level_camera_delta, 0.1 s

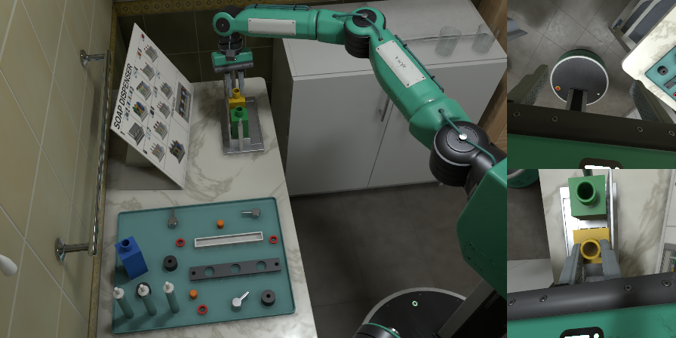R -53 1028 1075, 8 94 -34, -97 0 -22, 23. L 141 814 174, 0 100 0, -56 0 83, 110. Base. Camera 1175, 0 79 61, 100 0 0

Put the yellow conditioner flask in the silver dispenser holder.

R500504500500500500489 L500500500500500500500
